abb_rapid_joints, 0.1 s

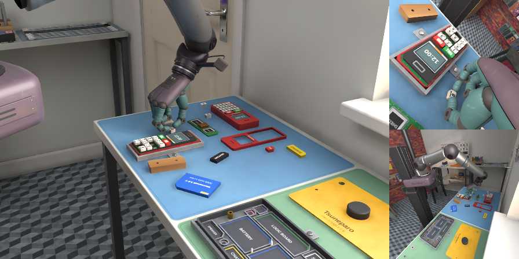R joints 25 77 34 65 -27 83 -157, 516 -53 2, 0 0 -100, -97 25 0, 3, tips 18 34 106, 19 59 108, 6 44 67, -10 41 59, -21 39 53. Torso joints 745. Base. Camera -260 -647 450, 76 51 -41, 56 -83 0
MoveAbsJ [24.6,77.3,33.5,65.2,-26.8,82.6,-156.8], vmax, fine, tool0;
g_MoveTo 3.0;
Set_thumb [17.8,33.5,106.0];
Set_index [18.6,59.1,107.9];
Set_middle [6.2,43.8,66.6];
Set_ring [-9.8,40.8,58.7];
Set_little [-21.2,39.3,53.5];
Set_torso [745.1];
Set_base [0.0,0.0,0.0];

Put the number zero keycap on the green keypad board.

MoveAbsJ [24.6,77.0,33.6,65.2,-26.7,82.9,-156.7], vmax, fine, tool0;
g_MoveTo 0.0;
Set_thumb [18.5,37.3,103.4];
Set_index [19.3,54.3,105.6];
Set_middle [6.2,43.8,64.4];
Set_ring [-9.9,41.3,56.4];
Set_little [-21.2,40.3,52.0];
Set_base [-0.2,-0.1,0.0];
